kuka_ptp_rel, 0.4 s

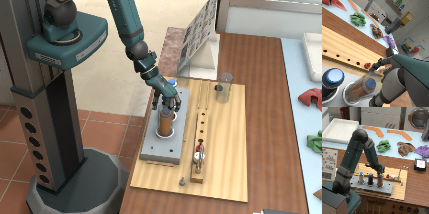R joints 9 27 133 -16 0, 514 -56 178, 0 0 -100, 99 -15 0, 34, tips -4 15 124, 33 82 126, 6 45 69. Torso joints 776. Base. Camera 922 -1009 1096, -31 68 -66, 90 43 3

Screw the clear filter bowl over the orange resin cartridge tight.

GRIP(6.6)
SET_thumb({thumb_x 12.9, thumb_y 19.9, thumb_z 0.5})
SET_index({index_x -10.8, index_y -19.8, index_z -3.0})
